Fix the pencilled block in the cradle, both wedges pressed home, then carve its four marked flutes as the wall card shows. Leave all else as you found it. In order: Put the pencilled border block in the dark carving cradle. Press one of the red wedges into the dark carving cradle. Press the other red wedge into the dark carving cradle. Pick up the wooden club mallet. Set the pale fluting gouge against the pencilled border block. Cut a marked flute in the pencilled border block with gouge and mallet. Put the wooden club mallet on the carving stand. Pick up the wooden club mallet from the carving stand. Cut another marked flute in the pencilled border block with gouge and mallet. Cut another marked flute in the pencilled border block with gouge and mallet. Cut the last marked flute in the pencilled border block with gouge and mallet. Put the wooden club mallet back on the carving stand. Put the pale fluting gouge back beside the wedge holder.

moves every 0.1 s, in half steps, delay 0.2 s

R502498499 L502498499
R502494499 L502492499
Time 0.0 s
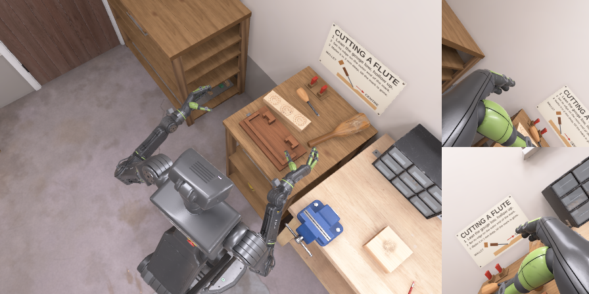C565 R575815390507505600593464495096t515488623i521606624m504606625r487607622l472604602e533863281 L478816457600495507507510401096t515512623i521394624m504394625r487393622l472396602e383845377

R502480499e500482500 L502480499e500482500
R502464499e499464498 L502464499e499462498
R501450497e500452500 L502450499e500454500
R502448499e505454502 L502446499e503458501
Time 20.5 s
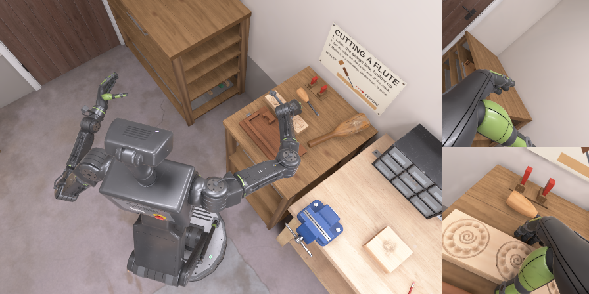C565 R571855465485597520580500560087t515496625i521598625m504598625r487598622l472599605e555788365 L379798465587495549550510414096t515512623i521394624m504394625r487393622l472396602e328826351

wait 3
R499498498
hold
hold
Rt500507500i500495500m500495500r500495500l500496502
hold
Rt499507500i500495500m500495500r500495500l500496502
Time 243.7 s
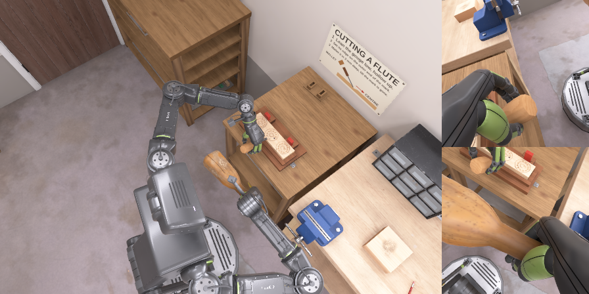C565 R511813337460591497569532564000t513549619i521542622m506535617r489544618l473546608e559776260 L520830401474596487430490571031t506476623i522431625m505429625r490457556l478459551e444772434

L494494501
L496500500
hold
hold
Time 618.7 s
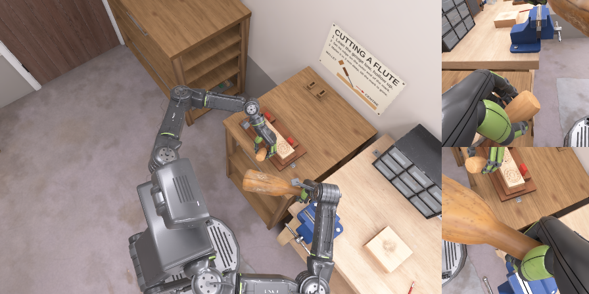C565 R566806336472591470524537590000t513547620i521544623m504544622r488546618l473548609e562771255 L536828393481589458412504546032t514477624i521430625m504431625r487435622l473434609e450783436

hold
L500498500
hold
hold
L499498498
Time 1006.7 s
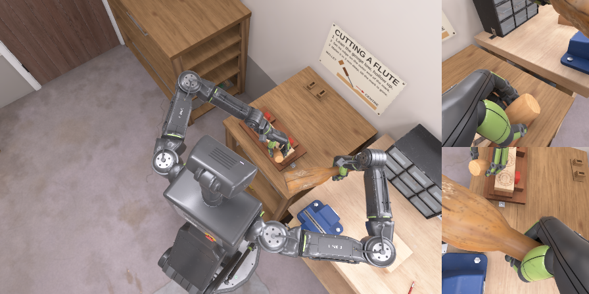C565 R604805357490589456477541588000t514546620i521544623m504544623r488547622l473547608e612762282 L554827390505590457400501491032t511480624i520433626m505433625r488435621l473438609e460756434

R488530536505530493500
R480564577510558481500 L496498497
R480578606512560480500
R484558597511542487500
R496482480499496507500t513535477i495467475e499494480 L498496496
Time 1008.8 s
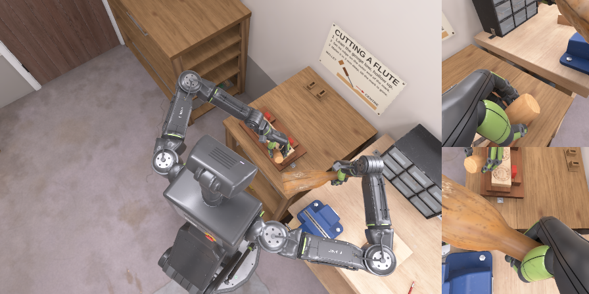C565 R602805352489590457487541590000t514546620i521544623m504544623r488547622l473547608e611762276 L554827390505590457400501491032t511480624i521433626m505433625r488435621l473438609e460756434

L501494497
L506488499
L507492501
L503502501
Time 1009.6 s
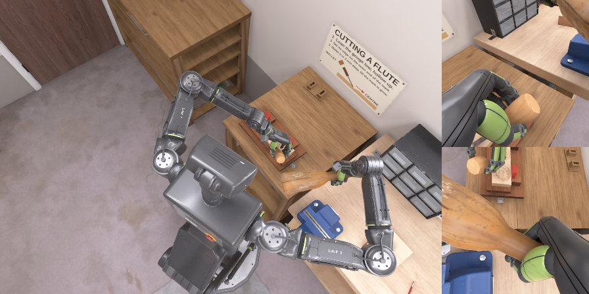C565 R602805352489590457487541590000t514546620i521544623m504544623r488547622l473547608e611762276 L555826390505590457400501491032t511480624i521433626m505433625r488435621l473438609e462756434

hold
hold
L496498502
L496498505
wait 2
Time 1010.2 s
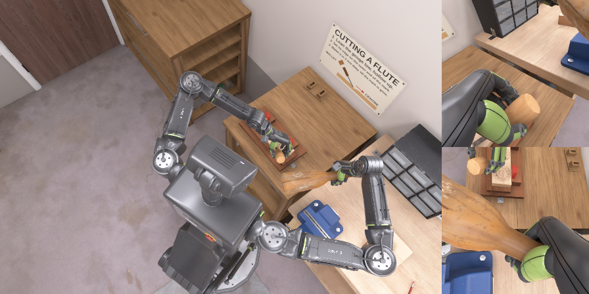C565 R602805352489590457487541590000t514546620i521544623m504544623r488547622l473547608e611762276 L555827390505590457400501491032t511480624i521433626m505433625r488435621l473438609e462756434

hold
L495492498
L492490498
L495494498
L495502498
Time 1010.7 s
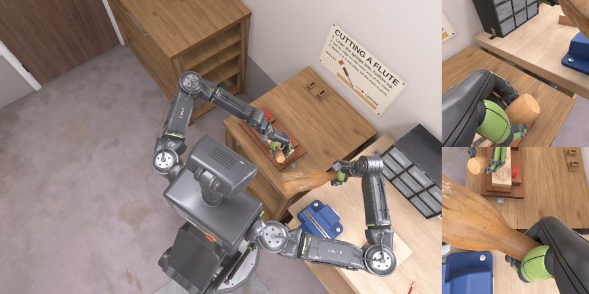C565 R602805352489590457487541590000t514546620i521544623m504544623r488547622l473547608e611762276 L555826390505590457400501491032t511480624i521433626m505433625r488435621l473438609e461757434

L496504497
hold
hold
hold
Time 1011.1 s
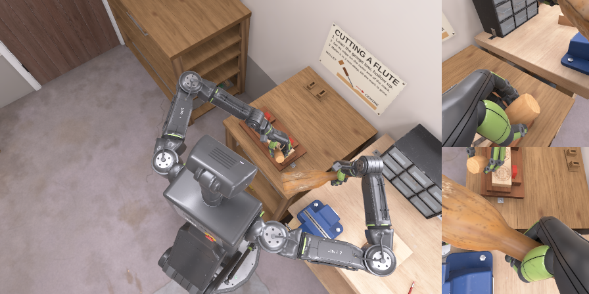C565 R602805352489590457487541590000t514546620i521544623m504544623r488547622l473547608e611762276 L555827390505590457400501491032t511480624i521433626m505433625r488435621l473438609e461757434

L495492498
L495490498
L496494500
L496502500
hold
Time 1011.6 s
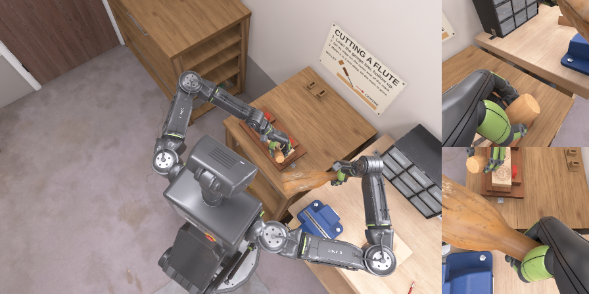C565 R602805352489590457487541590000t514546620i521544623m504544623r488547622l473547608e611762276 L555826390505590457400501490032t511480624i521433626m505433625r488435621l473438609e461756434

L496500497
hold
hold
R498524560507516496500 L497498499
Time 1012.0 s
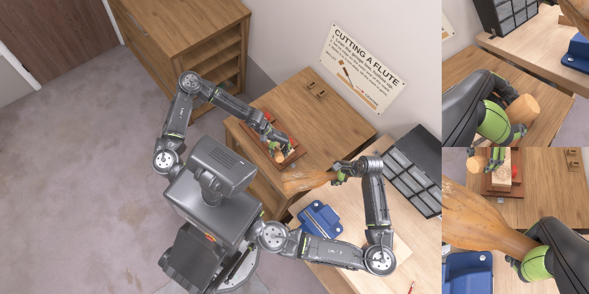C565 R602805352489590457487541590000t514546620i521544623m504544623r488547622l473547608e611762276 L554827390505590457400501490032t511480624i521433626m505433625r488435621l473438609e461757434

R498556619512532489500 Lt506460486r500505498
R494572642512542484500 L498500501
R491558609511536487500 L496500502
R498480479501494506500t514535477i496468476 Le508498498
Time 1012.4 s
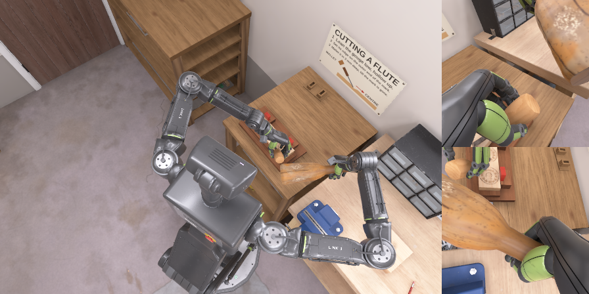C565 R602812364489592463499538593000t514546620i521544623m504544623r488547622l473547608e612763284 L554827390505590457400501491032t511480624i521433626m505433625r488435621l473438609e461757434

R509404357490458524500i496472479 L498492483499502498500t513459486i500520492
R510406354491460521500i496470477
R500454428496480514500t513534478i496468476 L497496490
R499486489498496508500 Li498523492r501504499
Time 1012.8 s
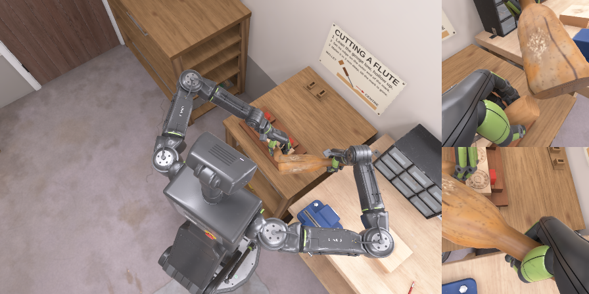C565 R603810363489591461496539592000t514546620i521544623m504544623r488547622l473547608e612763283 L554827391505590456400501491032t509481624i521434626m505433625r488435621l473438609e461756434

hold
hold
Lt505460485
hold
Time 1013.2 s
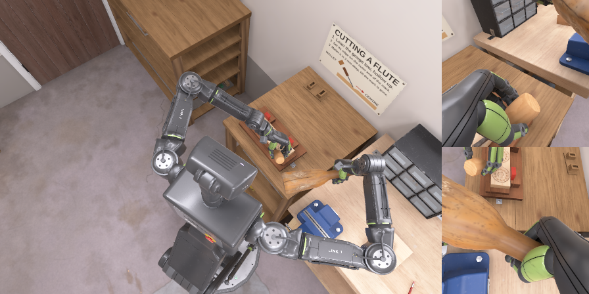C565 R603805354489590458485540590000t514546620i521543623m504544623r488547622l473547608e611763278 L554827390505590457400501491032t513480624i519432626m505433625r488436621l473438609e461757434

hold
R496492497 L497496495t504461485
L497496495
Lt503461486
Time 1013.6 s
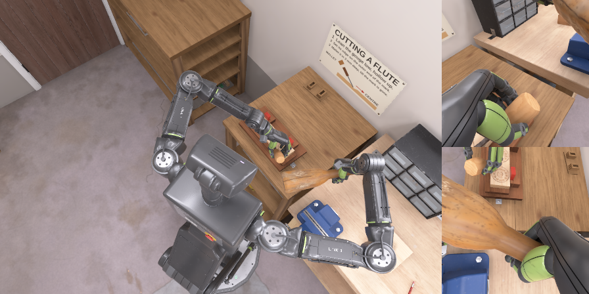C565 R603805354489590458485540590000t514546620i521543623m504544623r488547622l473547608e611763278 L554827390505590457400501491032t513480624i519432626m504433625r488436621l473438609e461756434

hold
hold
hold
L495492498500502500500
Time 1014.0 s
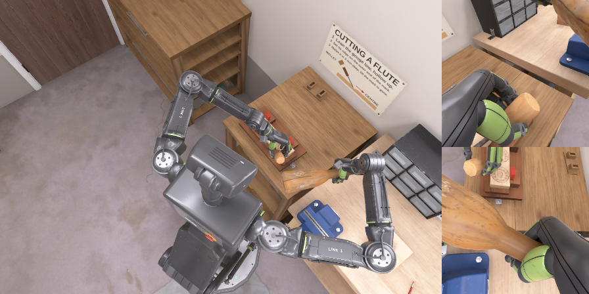C565 R603805354489590458485540590000t514546620i521543623m504544623r488547622l473547608e611762278 L555827389505590457400501491032t513480624i519432626m504433625r488436621l473438609e461756434

L496488500499504498500
L496490505499504498500t502461486m500511496r500504499
L496494505497504499500
L496500502
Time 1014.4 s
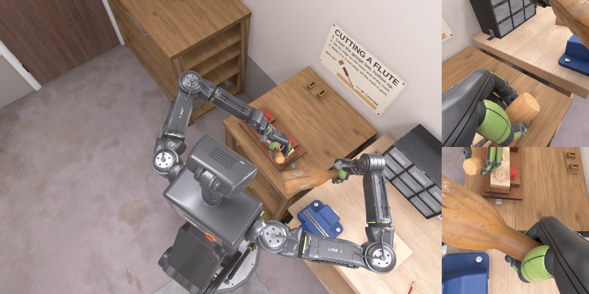C565 R603805354489590458485540590000t514546620i521543623m504544623r488547622l473547608e611762278 L554826389505590456400501493032t512480624i519432626m504433625r488436621l473438609e461757434

L497504499
L496504497
L496500497
hold
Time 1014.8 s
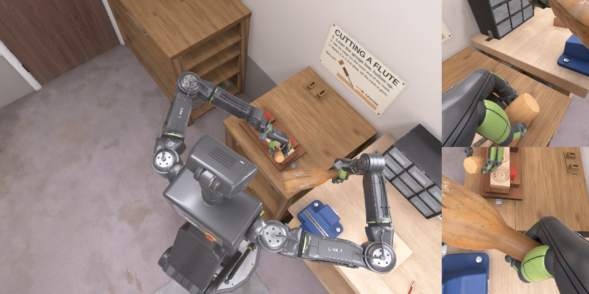C565 R603805354489590458485540590000t514546620i521543623m504544623r488547622l473547608e611762278 L554826390504589455400502494032t511480624i519432626m504433625r488435621l473438609e460759434

hold
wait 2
L497498504
hold
L496498502
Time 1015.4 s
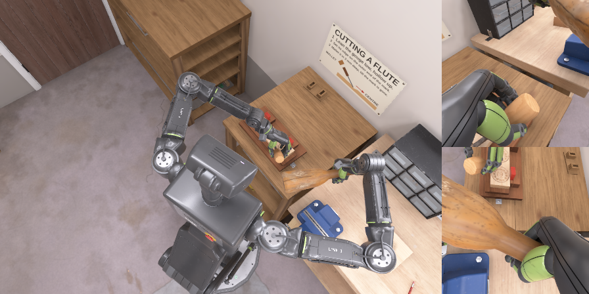C565 R603805354489590458485540590000t514546620i521543623m504544623r488547622l473547608e611762278 L554826390504589455400502494032t511480624i519432626m504433625r488435621l473438609e460759434

L496498500
Lt502461486i502524491
hold
hold
L496496497
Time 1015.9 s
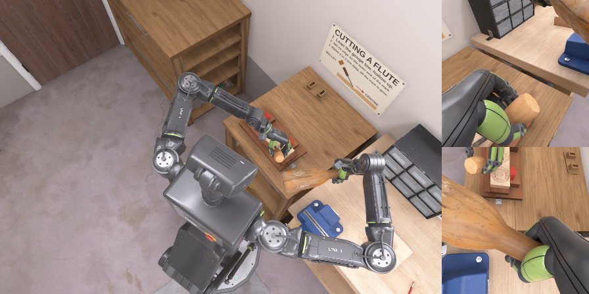C565 R603805354489590458485540590000t514546620i521543623m504544623r488547622l473547608e611762278 L554827391504589455400502494032t511480624i520432626m504433625r488435621l473438609e460759434

L494496497t506461487i498522493
hold
hold
L497498499
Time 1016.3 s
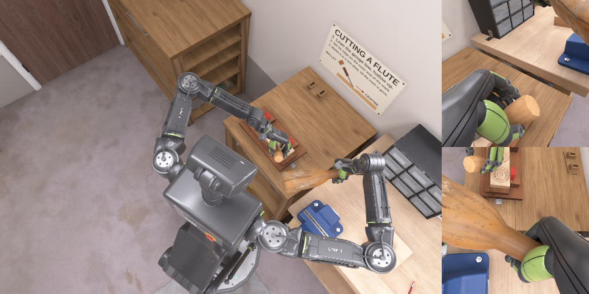C565 R603805354489590458485540590000t514546620i521543623m504544623r488547622l473547608e611762278 L554826390504589455400502494032t508480624i523434626m504433625r488434621l473438609e460759434

Lt508461486i498521492r500507498
L499496498500498500500
L499490498499494503500
L500488500500490504500e512470493
L502492499499488507500
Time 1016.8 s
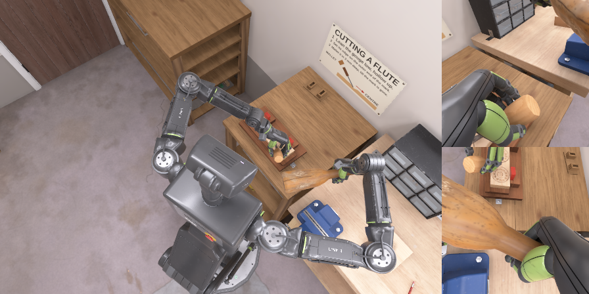C565 R603805354489590458485540590000t514546620i521543623m504544623r488547622l473547608e611762278 L554826390504589455400501493032t509480624i522434626m504433625r487434621l473438609e460759434

L503494496499488507500
L502496499499490507500
L500498500500492504500t508460486i498522492
L497504499
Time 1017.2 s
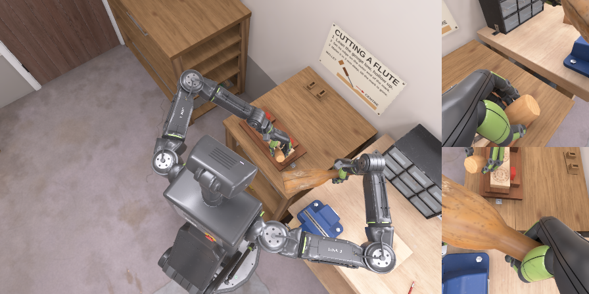C565 R603805354489590458485540590000t514546620i521543623m504544623r488547622l473547608e611763278 L555825390503589455401496485032t509480624i522434626m504433625r487434621l473438609e462753433

L496504497
L496502497500500500500
hold
hold
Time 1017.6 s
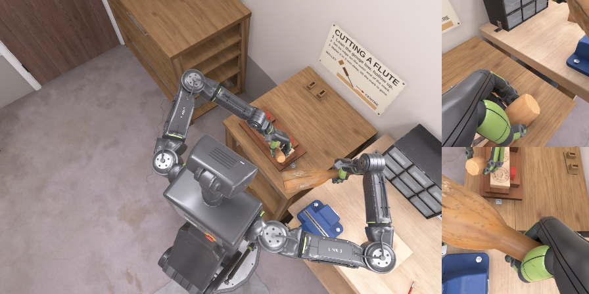C565 R603805354489590458485540590000t514546620i521543623m504544623r488547622l473547608e611763278 L555826390503589455402494482032t510480624i520433626m504433625r487435621l473438609e464752432

L497494499502502499500
L496490500503506496500
L496492500503508496500
L496496500501506497500
L496502500501504497500
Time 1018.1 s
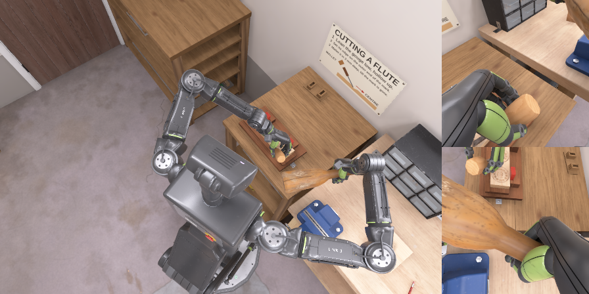C565 R603805354489590458485540590000t514546620i521543623m504544623r488547622l473547608e611763278 L555826390503590456401495484032t510480624i520433626m504433625r487435621l473438609e463752433

L497506499
hold
hold
hold
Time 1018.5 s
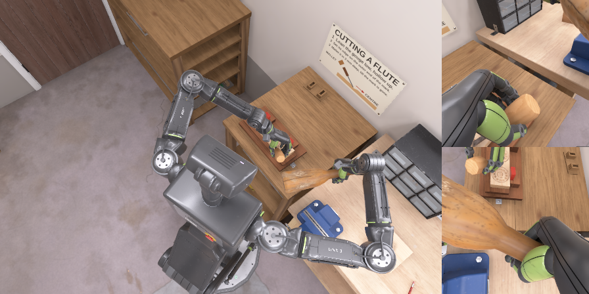C565 R603805354489590458485540590000t514546620i521543623m504544623r488547622l473547608e611763278 L555826391503590456401497487032t510480624i520433626m504433625r487435621l473438609e463754433

R502524558504514495500e507498542
R504554616510530485500e510500586 L496498497
R498570640511540483500
R490556608510534485500
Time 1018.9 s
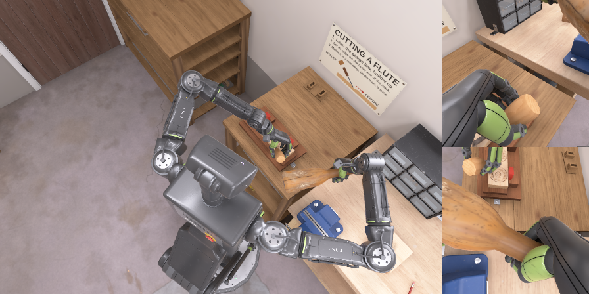C565 R604807358490591460489539591000t514546620i521543623m504544623r488547622l473547608e612763281 L555826390503590456401497487032t510480624i520433626m504433625r487435621l473438609e463754433

R498478483500494504500t514535477i496469477 L497494495
R513404359490456524500t515537476i496472479
R514408358491460521500t514536477 L499492485500500500500t512459486i500520493
R502452428496480514500t514535478i496469477
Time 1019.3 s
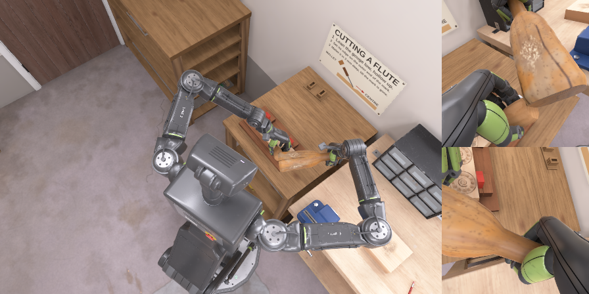C565 R604816375492593463503537593000t514545620i521542622m504544623r488547622l473548609e613764293 L555827392503590456401497487032t507481624i520435626m504433625r487434621l473438609e463755433

R499484489498496508500
R496494509 Lt506459485i500523492r501505498
hold
Lt504460485
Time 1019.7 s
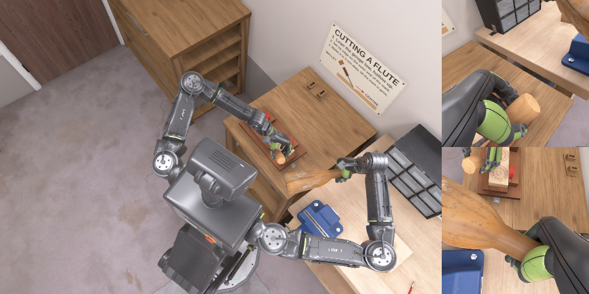C565 R606805355492590458483540590000t514546620i521543623m504544623r488547622l473547608e612762280 L555827389503590456401497487032t513481625i520433626m504434625r487437621l473438609e463755433

hold
hold
L497496495
L495498496
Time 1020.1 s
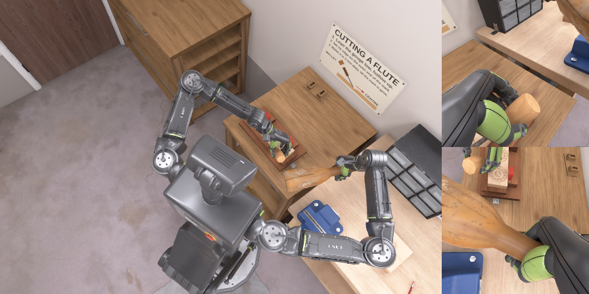C565 R606805357492590457483541590000t514546620i521543623m504544623r488547622l473547608e612762281 L555827391503590456401497487032t512480624i520433626m504434625r488436621l473438609e463755433

L496498497
L496496497
hold
hold
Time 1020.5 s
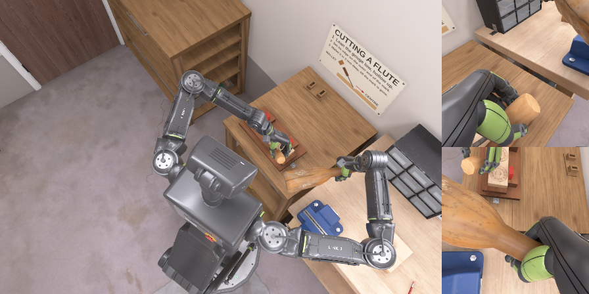C565 R606805356492590458483541590000t514546620i521543623m504544623r488547622l473547608e612762281 L555827390503590456401497487032t512480624i520433626m504434625r488436621l473438609e463754433

L496492500499502498500t503460486
L496486502498506496500
L495488503498506496500
L495494503498506496500
